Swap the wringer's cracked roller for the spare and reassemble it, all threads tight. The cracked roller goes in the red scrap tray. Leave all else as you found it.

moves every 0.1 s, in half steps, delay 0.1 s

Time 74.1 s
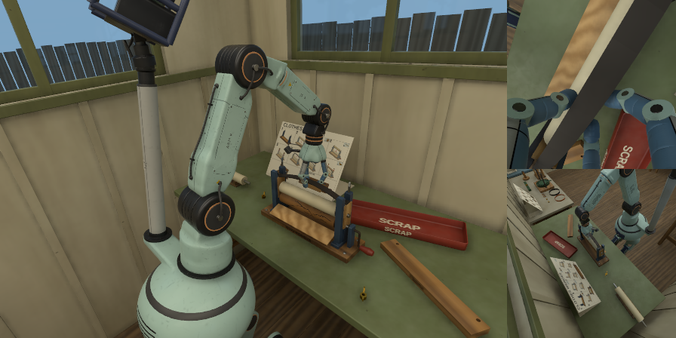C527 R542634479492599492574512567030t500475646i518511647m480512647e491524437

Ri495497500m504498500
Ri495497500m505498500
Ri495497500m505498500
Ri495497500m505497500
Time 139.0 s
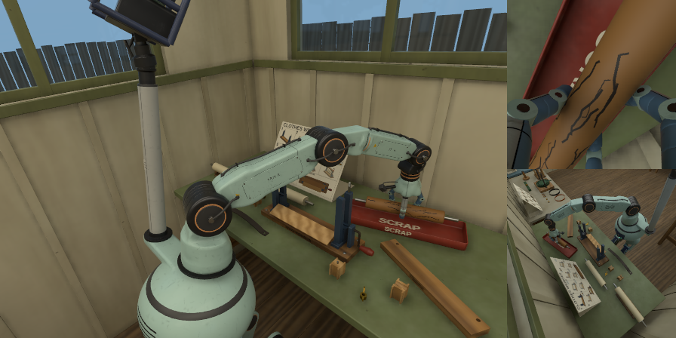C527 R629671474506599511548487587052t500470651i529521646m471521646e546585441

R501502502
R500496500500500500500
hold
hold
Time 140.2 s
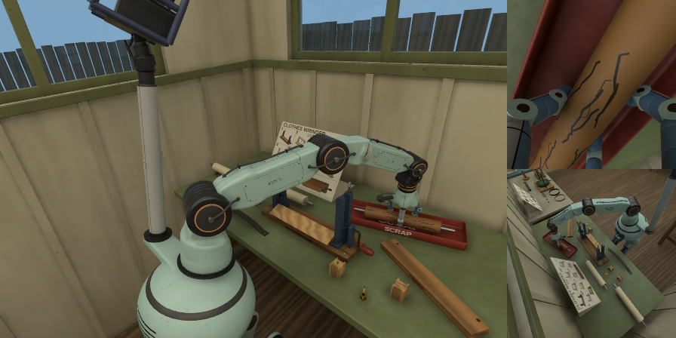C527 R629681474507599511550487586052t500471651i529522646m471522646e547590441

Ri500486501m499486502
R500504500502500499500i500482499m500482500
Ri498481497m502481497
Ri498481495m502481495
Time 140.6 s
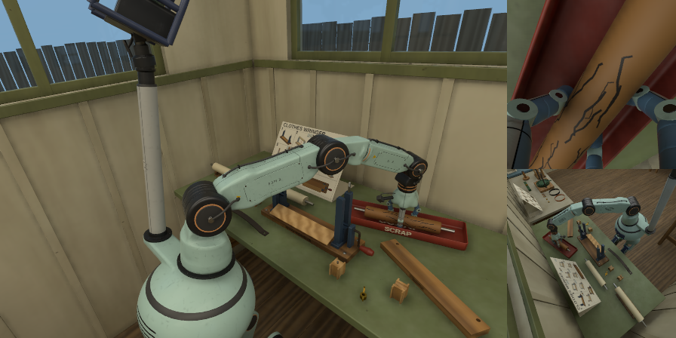C527 R629681474507599511550487586052t500471651i529522649m471522649e547590441

R500510500t500515496i496489497m503490497
Rt500505499i500496500m500496500
Rt500499500i501501501m499501501
Rt500497500i503502501m497501501
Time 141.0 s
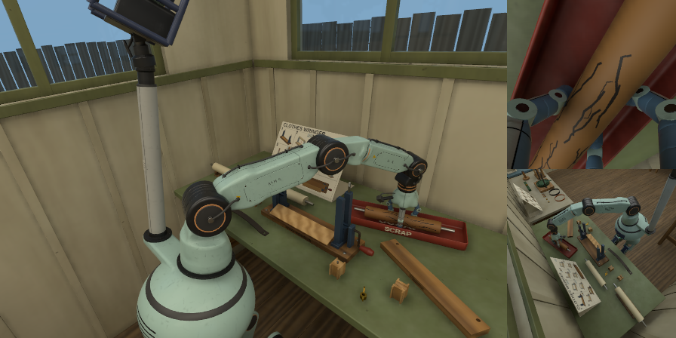C527 R629681474507599511550487586053t500470651i529522648m471522648e547590442

R500506500t500494500i505502500m495502500
R502494506t500481497i514504498m486503498
R505476511t500470494i526509496m476509496
R506446508t500475495i522508497m478507497
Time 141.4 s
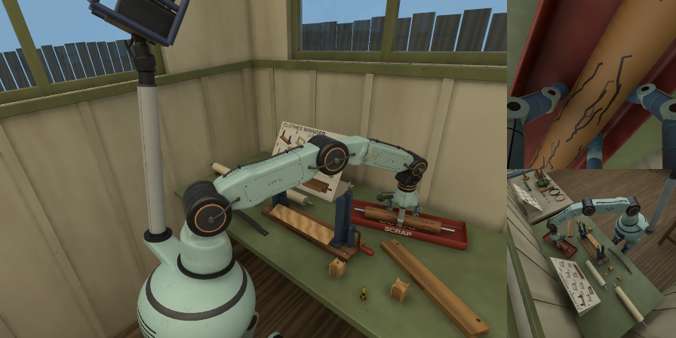C527 R629680475507599511550487586072t500459649i537526648m463525648e547590442

R501422504t500489498i510503499m491502499
R491414504t500500501i498497500m501498500
R479414512500502500500t500504501
R461416528i496497500
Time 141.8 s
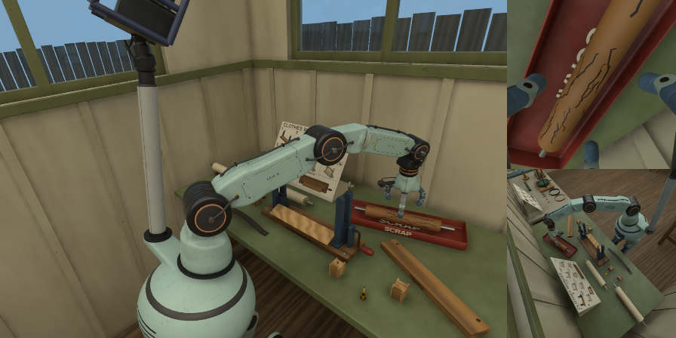C527 R629663477507599512550486586101t500442646i551530646m450529647e545582442

R443414541500502500500i498499500m502499500
R432410546
R427404549500502500500
R429406548
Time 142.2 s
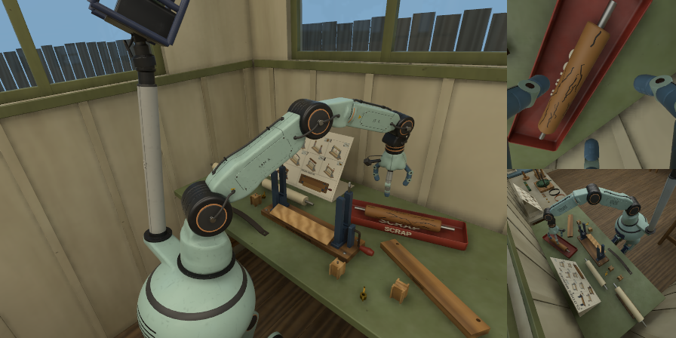C527 R616644486508599512551486585096t500444646i549528646m452528647e535563444

R427404549501502502500
R429406548501504502500
R429408548500504500500
R434416545500504500500
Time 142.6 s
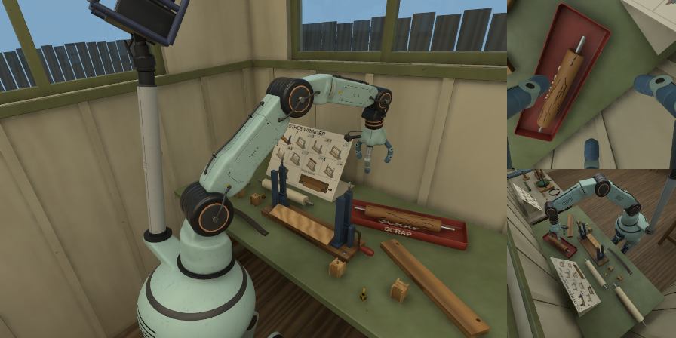C527 R601623496509599512553485583096t500444646i549528646m452528647e521547446

R437432542
R430458550501504502500
R417480559
R406494564502504499500
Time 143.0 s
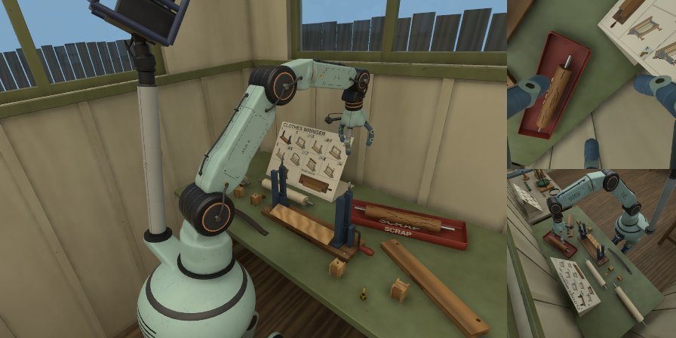C527 R585611506510599512555484582096t500444646i549528646m452528647e510538447

R398498570502506499500
R395500573503508500500
R397500573503506500500
R396502571502506499500
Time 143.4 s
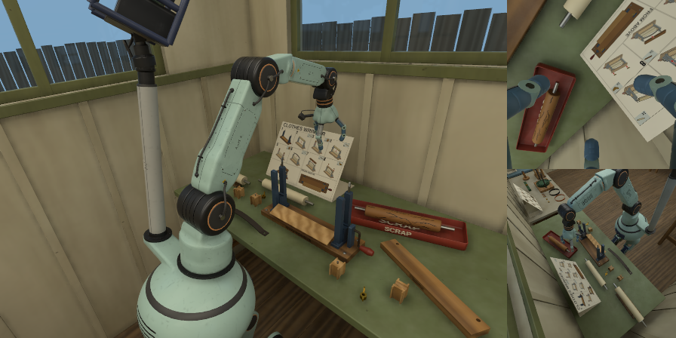C527 R563611522511598513559483579096t500444646i549528646m452528647e499532449

R396500571502506499500
R395502573503506500500
R396504574503508500500
R402510570502508499500
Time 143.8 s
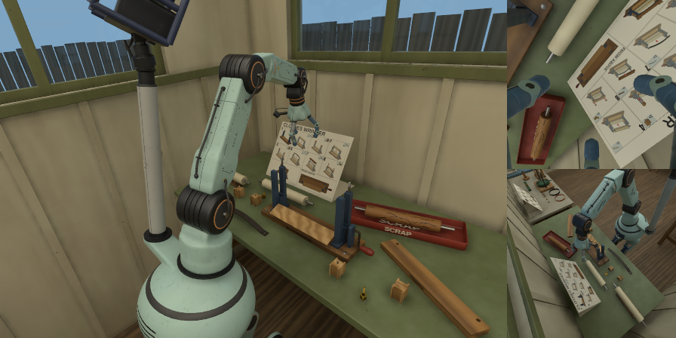C527 R540611537513598514563481576096t500444646i549528646m452528647e491531453

R409518562502506499500
R412534560503504500500
R415550560503504500500
R414562561503504500500
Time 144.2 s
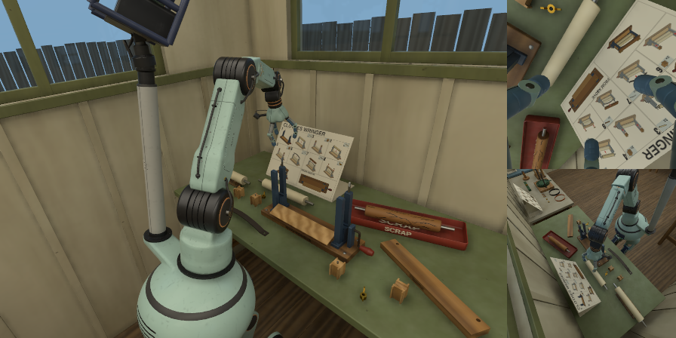C527 R520616550514598514566480572096t500444646i549528646m452528647e485533460

R410566564502506499500
R410564564503506498500
R409564565504504499500
R409564562503504500500
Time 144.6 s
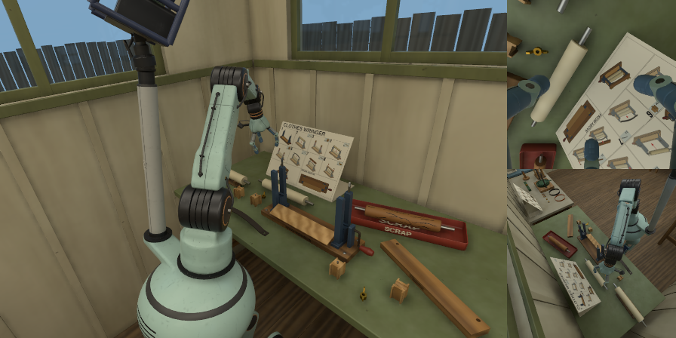C527 R498632566516598515569478569096t500444646i549528646m452528647e478542474

R410564564502504499500
R409566565502504499500
R410566564503504500500
R411564561503504500500
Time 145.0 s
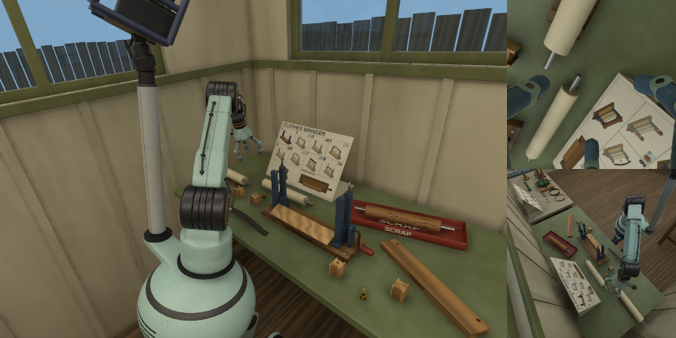C527 R480644578517597515571477567096t500444646i549528646m452528647e472552484

R412562560
R420556557503502498500
R433548548
R451536535503502500500
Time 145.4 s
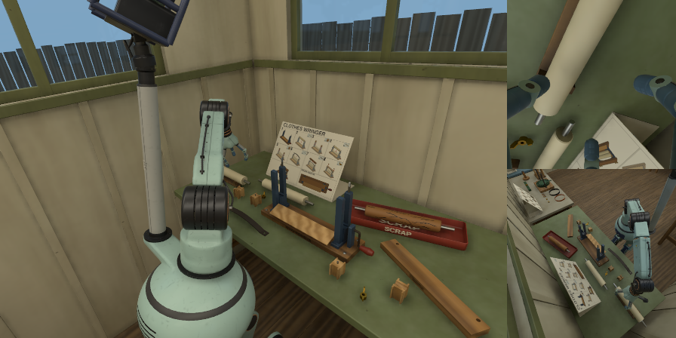C527 R462657590518597515572476565096t500444646i549528646m452528647e461570496

R467524523
R485512513
hold
R500500500
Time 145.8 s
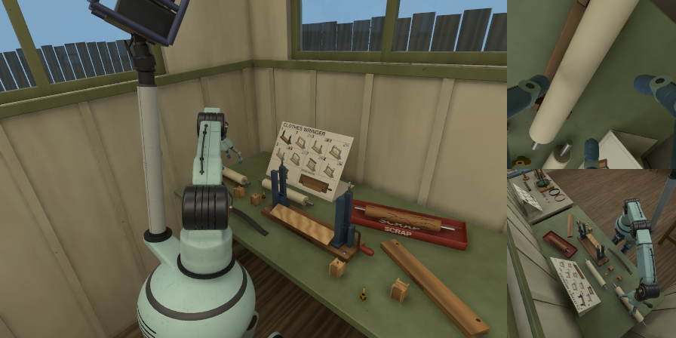C527 R456662594518597516573476564096t500444646i549528646m452528647e456581500

hold
R500500500
R495508503500498500500
R491520504
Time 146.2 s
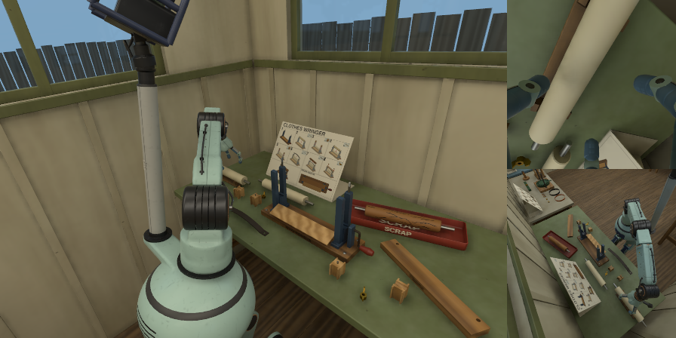C527 R456662594518597516573476564096t500444646i549528646m452528647e456580500

R492546503
R496568501
R495568496
R491550491
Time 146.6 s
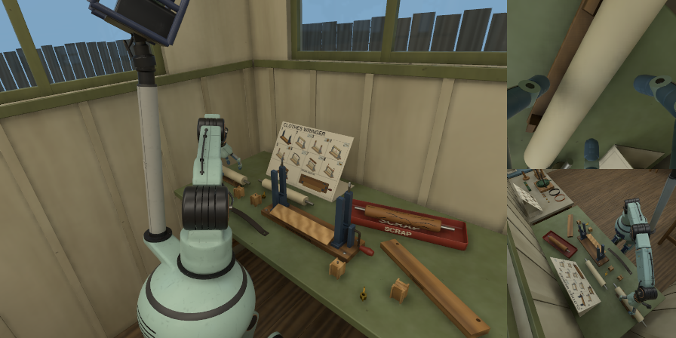C527 R454673594518597516572476565095t500444646i549528646m452528647e455586501

R493526493
hold
hold
hold
Rt500519500i484491500m516491500
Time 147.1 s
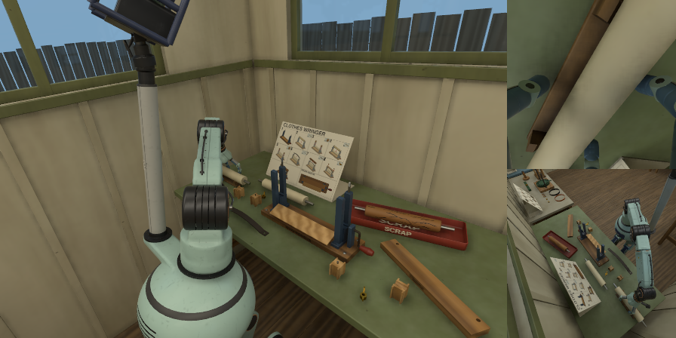C527 R453677593518597516572476565096t500444646i549528646m452528647e454588502

Rt500518503
Rt500517503i485491500m515491500
Rt500517501i486491499m514491499
Rt500520499i486490499m514489498
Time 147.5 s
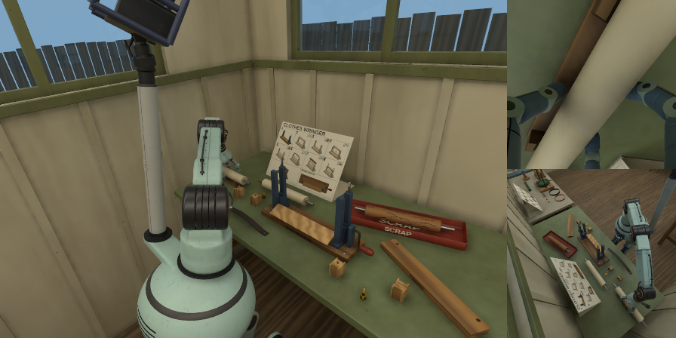C527 R453677594518597516572476565064t500463649i536522647m465522647e455588502

Rt500522497i486489498m515488497
Rt500523495i485486496m515485495
Ri485483495m515483495
Ri486481494m514481494
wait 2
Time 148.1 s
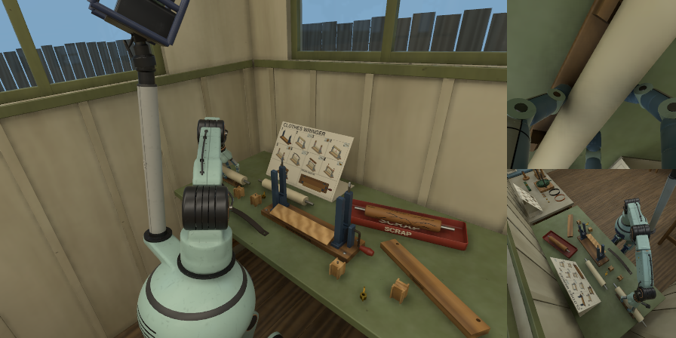C527 R453677593518597516572476565058t500468651i533522648m467521648e455588502

R499486498
R499468498
R500440500
R502420496
R514414478
